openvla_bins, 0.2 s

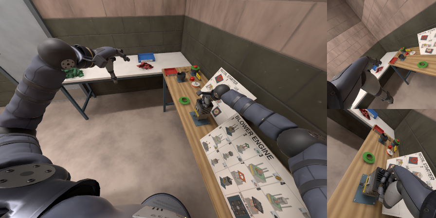R 277 -27 750, 1 69 72, 5 -72 69, 5, tips 19 32 106, 19 60 107, 7 45 70, -10 41 62, -22 41 56. L -189 -175 484, 17 29 94, -32 92 -23, 96, tips 15 13 123, 24 -106 124, 6 -106 126, -10 -40 66, -22 -39 60. Base. Camera 1556, 0 -69 -72

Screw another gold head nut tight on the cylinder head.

128 128 128 128 128 128 8 122 129 128 132 125 128 128 128 128 128 128 128 128 128 128 128 128 128 128 128 128 255 128 128 128 128 128 128 128 128 128 128 128 128 128 128 128 128 128 128
